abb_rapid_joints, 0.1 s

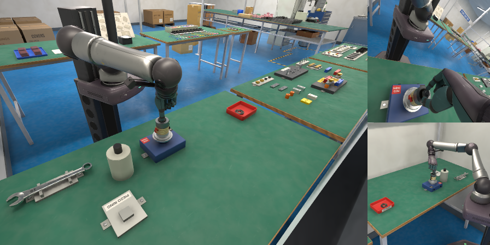R joints 61 63 71 65 -26 107 -122, 486 -193 157, 0 1 -100, -57 82 1, 9, tips 15 29 124, 15 64 126, 6 43 74, -10 40 66, -21 39 60. Torso joints 612. Base. Camera 810 -679 542, -35 74 -58, 89 46 4
MoveAbsJ [60.6,62.7,71.3,65.0,-26.4,107.5,-122.1], vmax, fine, tool0;
g_MoveTo 9.0;
Set_thumb [15.4,29.5,124.4];
Set_index [15.5,63.5,125.9];
Set_middle [6.3,43.4,73.8];
Set_ring [-9.7,40.1,65.9];
Set_little [-21.5,39.1,59.8];
Set_torso [611.6];
Set_base [0.0,0.0,0.0];

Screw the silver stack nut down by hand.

MoveAbsJ [63.8,61.4,71.1,67.8,-23.2,101.5,-114.8], vmax, fine, tool0;
g_MoveTo 2.7;
Set_thumb [14.9,33.5,124.4];
Set_index [15.5,59.0,125.5];
Set_middle [6.3,43.3,73.3];
Set_ring [-9.8,40.2,65.7];
Set_little [-21.1,39.1,59.2];
Set_base [0.1,-0.1,0.0];
